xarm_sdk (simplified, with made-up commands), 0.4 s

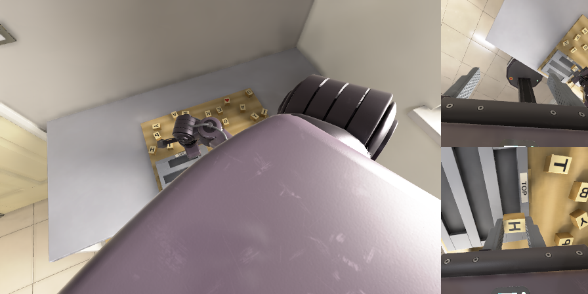R 388 -224 73, 11 -6 -99, 88 -46 12, 33. L 545 192 542, 0 0 -100, 0 -100 0, 110. Base. Head -50 64. Camera 95 -48 759, 28 -34 -90, -77 -64 0
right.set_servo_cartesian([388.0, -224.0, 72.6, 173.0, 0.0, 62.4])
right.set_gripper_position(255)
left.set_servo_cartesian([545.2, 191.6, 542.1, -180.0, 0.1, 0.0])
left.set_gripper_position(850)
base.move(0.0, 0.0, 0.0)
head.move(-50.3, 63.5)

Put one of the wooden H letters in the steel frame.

right.set_servo_cartesian([386.9, -225.5, 66.3, 173.0, 0.0, 62.2])
right.set_gripper_position(156)
left.set_servo_cartesian([545.2, 191.5, 542.1, -180.0, 0.0, 0.0])
base.move(0.0, 0.1, 0.0)
head.move(-50.1, 63.5)
